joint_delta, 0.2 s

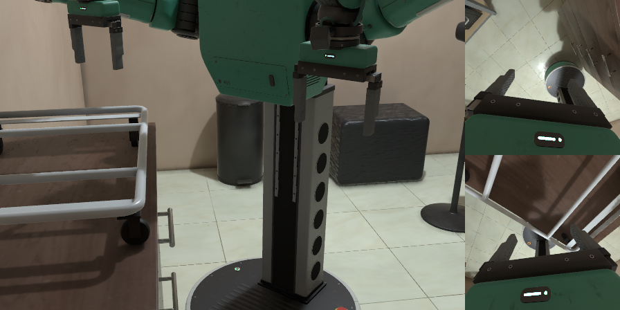R joints 108 34 -87 105 108 -98 73, 527 -111 262, 0 0 -100, 0 -100 0, 110. L joints -23 122 23 111 117 -78 30, 497 419 217, 0 0 -100, 0 -100 0, 110. Torso joints 624. Camera 1236 776 467, -74 -56 -36, -60 80 -1

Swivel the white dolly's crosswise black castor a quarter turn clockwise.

R508498504493509492498500 L501500502499501496500500 T490
